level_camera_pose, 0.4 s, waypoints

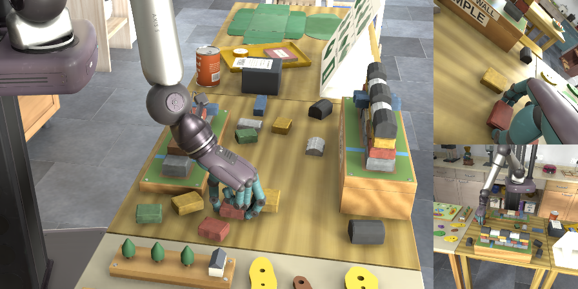R 35 612 841, 0 100 0, 97 0 -25, 44, tips 15 15 125, 23 73 126, 7 73 126, -10 40 66, -22 39 59. Base. Camera 627, 0 49 87, 100 0 0
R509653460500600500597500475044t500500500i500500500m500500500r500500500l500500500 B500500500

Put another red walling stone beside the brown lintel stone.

R507649461500600500597500475026t503530492i499487497m499486495r500500497l501500498
